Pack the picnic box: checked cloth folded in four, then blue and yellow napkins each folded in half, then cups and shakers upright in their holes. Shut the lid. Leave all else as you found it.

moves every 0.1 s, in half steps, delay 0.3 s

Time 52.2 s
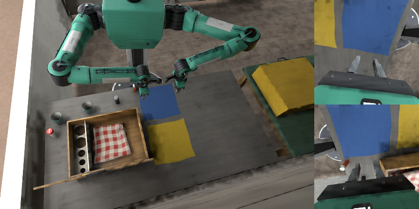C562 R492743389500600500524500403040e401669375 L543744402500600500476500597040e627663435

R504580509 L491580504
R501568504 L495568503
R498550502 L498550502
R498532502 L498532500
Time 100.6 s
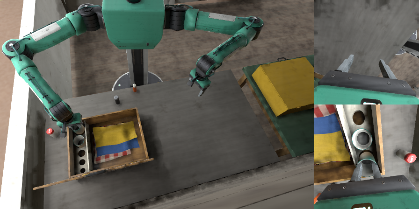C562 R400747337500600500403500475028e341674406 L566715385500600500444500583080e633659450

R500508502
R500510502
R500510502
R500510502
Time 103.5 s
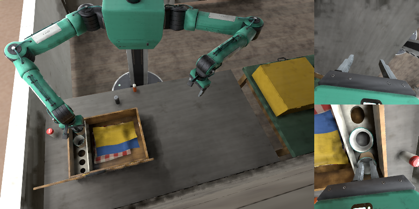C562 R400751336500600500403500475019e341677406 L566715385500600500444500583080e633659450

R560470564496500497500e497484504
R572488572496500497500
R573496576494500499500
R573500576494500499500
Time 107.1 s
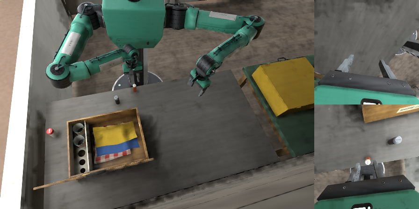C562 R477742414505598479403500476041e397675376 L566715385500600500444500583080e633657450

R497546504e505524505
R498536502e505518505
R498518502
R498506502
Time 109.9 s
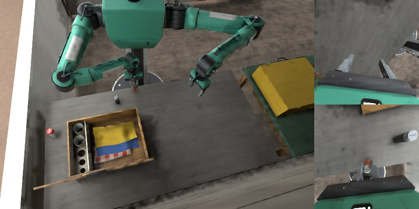C562 R477755414505598480403500476022e397686376 L566715385500600500444500583080e633657450

R476424453e437440513
R463456426 Le499508496
R455480411
R454494406
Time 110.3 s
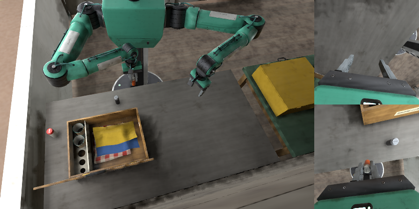C562 R477737412505598480403500476022e394671376 L566715385500600500444500583080e633656450

R456498405
R456500405
R454500404
R454498404e453500526
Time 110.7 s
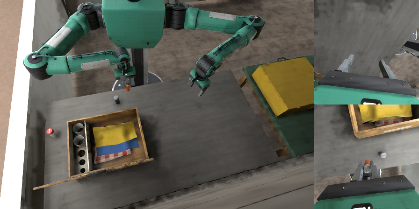C562 R468729393505598481403500476022e375667382 L566715385500600500444500583080e633657450

R454498406e463498522
R456498407e472498517
R456500407e481502513
R456498407e486502510
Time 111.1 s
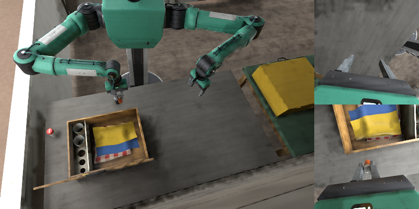C562 R458729372505598481403500476022e363667389 L566715385500600500444500583080e633657450

R456498405
R456498405
R456500407
R456498407
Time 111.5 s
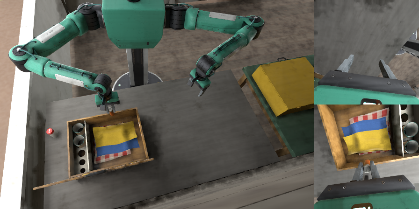C562 R450729354505598481403500476022e358667392 L566715385500600500444500583080e633657450

R454498404e514504490
R456498405e523500484
R456500405e528502483
R456500405
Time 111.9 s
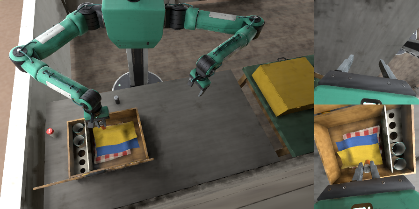C562 R439729330505598481403500476022e358669392 L566715385500600500444500583080e633657450

R458498407
R458496405
R458500405
R456498405
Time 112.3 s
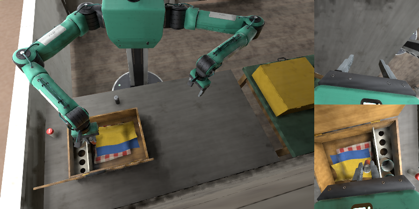C562 R429729309505598481403500476022e363669389 L566715385500600500444500583080e633657450

R462510416e575510469
R473532438
R483548460
R493556484
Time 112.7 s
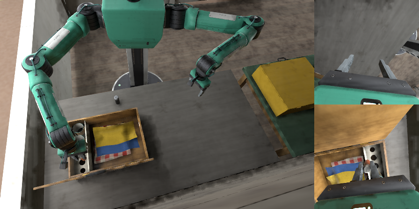C562 R420729288505598481403500476022e374672382 L566715385500600500444500583080e633657450

R498558500
R501552504
R501536504
R499514504
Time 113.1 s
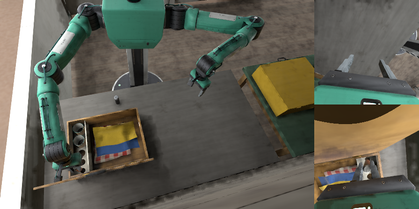C562 R415738278505598480403500476022e384677379 L566715385500600500444500583080e633658450

R499502504
hold
hold
hold
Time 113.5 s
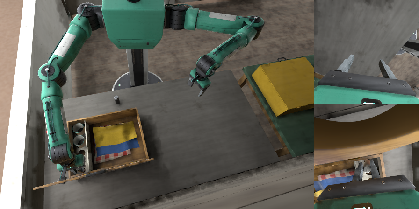C562 R415747278505598480403500476022e385681379 L566715385500600500444500583080e633658450

hold
R499502504
R499508504
R499510504
R500508502
R500508502
R499510504
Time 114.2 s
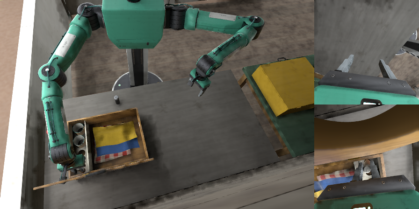C562 R416748278505598480403500476022e385682379 L566715385500600500444500583080e633658450

R499510504
R499510504
R499510504
R499508504
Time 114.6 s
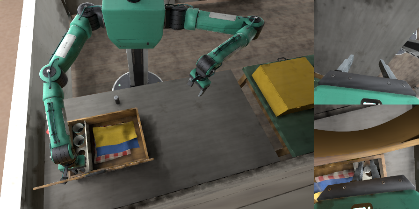C562 R416750278505598480403500476022e386683379 L566715385500600500444500583080e633658450

R500508502
R500508502
R499510504
R497510504
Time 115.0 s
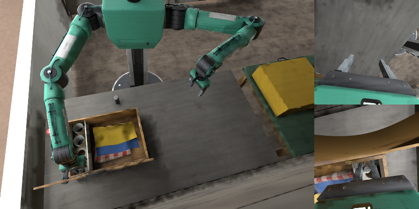C562 R416753278505598480403500476022e386685379 L566715385500600500444500583080e633658450

R497508504
R499508504
R499508504
hold
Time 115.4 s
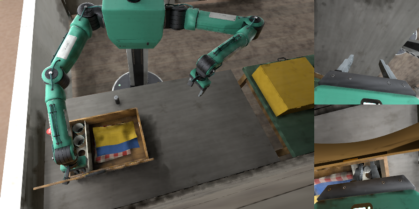C562 R416755278505598480403500476022e387686379 L566715385500600500444500583080e633658450

R499498504
hold
R498498502
hold
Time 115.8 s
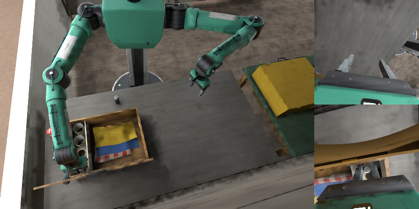C562 R416756278505598480403500476022e388687379 L566715385500600500444500583080e633658450

hold
hold
R497498504500500500510
R497498504500500500508
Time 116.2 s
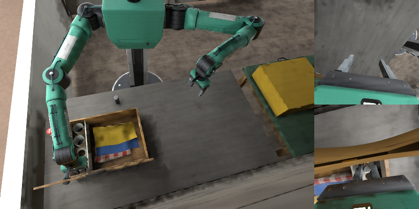C562 R416756278505598480403500476022e388687379 L566715385500600500444500583080e633658450

hold
hold
R500482502
R500454502
R501424506
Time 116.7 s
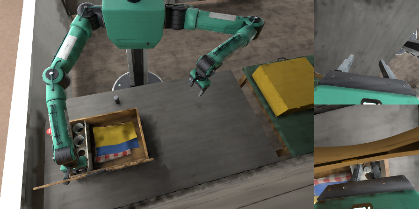C562 R416756278505598480403500476030e388687379 L566715385500600500444500583080e633658450

R503404515
R509418538502500500525
R519450573504500501500e440470519
R527480598506500501500e430482528
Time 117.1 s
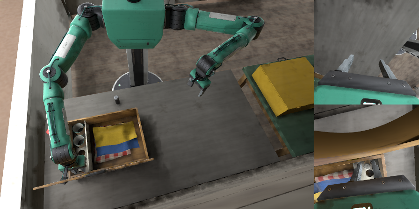C562 R416747278505598480403500476030e385683379 L566715385500600500444500583080e633658450

R529496609506500501500e436486529
R531500609506500499500
R531498609508500499500
R531502609508498501500
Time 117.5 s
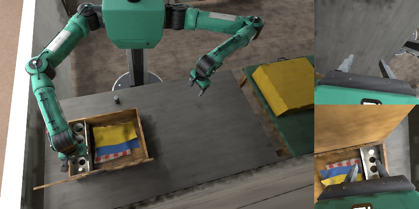C562 R420736292504598482403499476055e371675384 L566715385500600500444500583080e633658450

R533500610508498501500
R533500610508500501500e472496519
R531500609508500499500e479494514
R531502609508500499500e481494513
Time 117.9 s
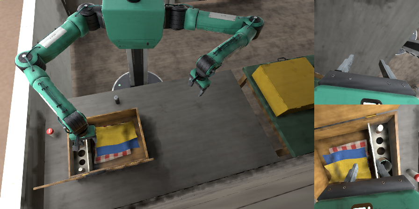C562 R426736314503599485403499476055e360674390 L566715385500600500444500583080e633658450

R531502611508500501500
R531498607506500501500
R533500608506500501500
R531500609508500501500
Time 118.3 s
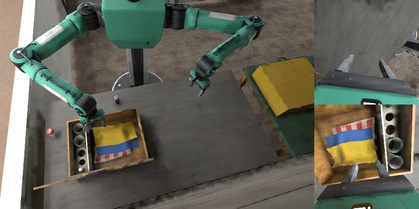C562 R433736337502599490403500476055e354673394 L566715385500600500444500583080e633658450

R531500607508500501500e503498496
R531500609508500501500
R533500610508500501500
R530500601
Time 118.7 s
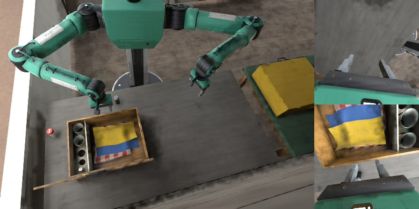C562 R440736360501600493403499476055e352673396 L566715385500600500444500583080e633658450

R526500590506500499500
R517500564
R506500532
R501500508502500500500
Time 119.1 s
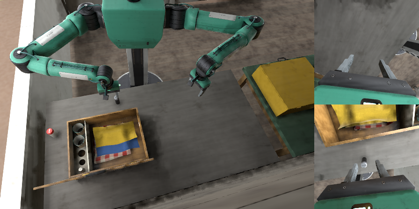C562 R447736382500600497403499476055e355674394 L566715385500600500444500583080e633657450

hold
hold
R500498502
hold
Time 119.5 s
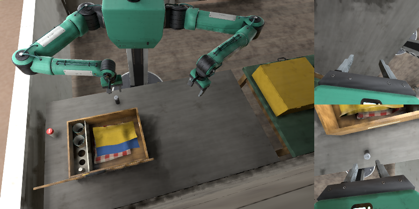C562 R450736391500600499403500476055e356674393 L566715385500600500444500583080e633657450

R500498502
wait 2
R500520502500498500492e500502498
R497544504e504516499
R497562506500500500500
R497568504
